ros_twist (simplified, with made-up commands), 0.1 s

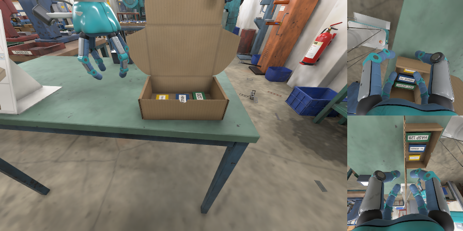R 620 -129 298, -3 42 -91, -69 65 32, 33, tips 0 -23 123, 23 0 123, 0 23 123, -23 0 123. L 480 154 151, 0 1 -100, 52 85 0, 59, tips 0 36 123, 36 0 123, 0 -36 123, -36 0 123. Base. Head 0 40. Camera 162 0 268, 77 0 -64, 0 -100 0

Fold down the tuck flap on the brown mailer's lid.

right_twist: {linear: {x: -0.004, y: 0.032, z: -0.068}, angular: {x: 0.00, y: 0.00, z: 0.00}}
right_gripper: {position: 0.026}
right_thumb: {thumb_x: 0.000, thumb_y: 0.057, thumb_z: -0.023}
right_index: {index_x: -0.091, index_y: 0.000, index_z: -0.033}
right_middle: {middle_x: 0.000, middle_y: -0.086, middle_z: -0.034}
right_ring: {ring_x: 0.080, ring_y: 0.000, ring_z: -0.034}
left_twist: {linear: {x: 0.000, y: 0.000, z: 0.000}, angular: {x: 0.00, y: 0.00, z: 0.00}}
left_gripper: {position: 0.059}
left_thumb: {thumb_x: 0.000, thumb_y: 0.000, thumb_z: 0.000}
left_index: {index_x: 0.000, index_y: 0.000, index_z: 0.000}
left_middle: {middle_x: 0.000, middle_y: 0.000, middle_z: 0.000}
left_ring: {ring_x: 0.000, ring_y: 0.000, ring_z: 0.000}
cmd_vel: {linear: {x: 0.000, y: 0.000}, angular: {z: 0.00}}
head: {pan: 0.00, tilt: 0.00}
